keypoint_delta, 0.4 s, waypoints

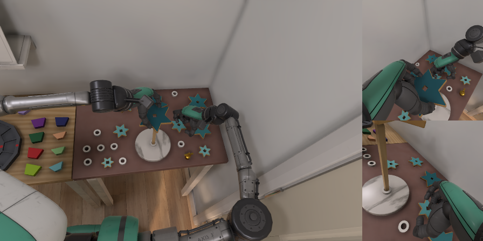R 121 782 417, -24 95 -20, -65 0 76, 26, tips 16 19 107, 16 75 108, 6 44 75, -10 40 66, -21 39 60. L 10 622 372, 40 91 -15, -33 -1 -94, 45, tips 15 -6 125, 15 -87 125, 6 -45 62, -10 -43 56, -22 -42 51. Base. Camera 1667, 13 86 50, 99 -15 0

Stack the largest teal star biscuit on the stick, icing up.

R488505493529506515521506493t500500500i499500500m500500500r500500499l500500499 L506619493504501514495500485t500487500i501514500m500500500r500500500l501501501 B500500500
